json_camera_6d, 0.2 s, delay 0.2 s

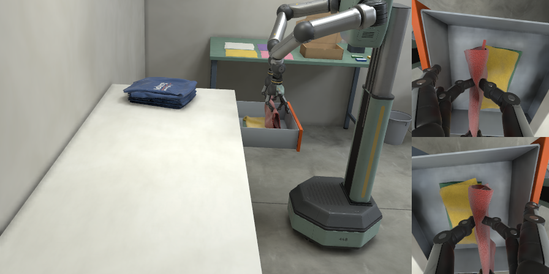R 378 -221 2491, -5 91 41, 100 5 0, 5, tips 0 -14 144, 23 86 142, 0 9 144, -23 78 145. L 371 -153 2333, -5 91 40, -100 -5 -2, 4, tips 0 5 144, 23 -77 145, 0 -17 144, -23 -78 145. Base. Camera 1625, 5 -91 -41
{"right": {"position": [0.378, -0.221, 2.491], "rotation": [0.021, -0.412, 0.911, 0.999, 0.052, 0.001], "gripper": 0.005, "thumb": [0.000, -0.014, 0.144], "index": [0.023, 0.086, 0.142], "middle": [0.000, 0.009, 0.144], "ring": [-0.023, 0.078, 0.145]}, "left": {"position": [0.371, -0.153, 2.333], "rotation": [-0.002, 0.405, -0.915, -0.999, -0.048, -0.019], "gripper": 0.004, "thumb": [0.000, 0.005, 0.144], "index": [0.023, -0.077, 0.145], "middle": [0.000, -0.017, 0.144], "ring": [-0.023, -0.078, 0.145]}, "base": [0.000, 0.000, 0.000]}

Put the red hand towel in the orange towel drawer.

{"right": {"position": [0.354, -0.205, 2.500], "rotation": [0.022, -0.412, 0.911, 0.999, 0.053, 0.000], "gripper": 0.000, "thumb": [0.000, 0.010, 0.131], "index": [0.023, 0.089, 0.140], "middle": [0.000, -0.023, 0.124], "ring": [-0.023, 0.078, 0.145]}, "left": {"position": [0.347, -0.136, 2.341], "rotation": [-0.004, 0.404, -0.915, -0.999, -0.049, -0.018], "gripper": 0.000, "thumb": [0.000, -0.020, 0.128], "index": [0.023, -0.078, 0.145], "middle": [0.000, 0.019, 0.125], "ring": [-0.023, -0.077, 0.145]}, "base": [0.000, 0.000, 0.000]}
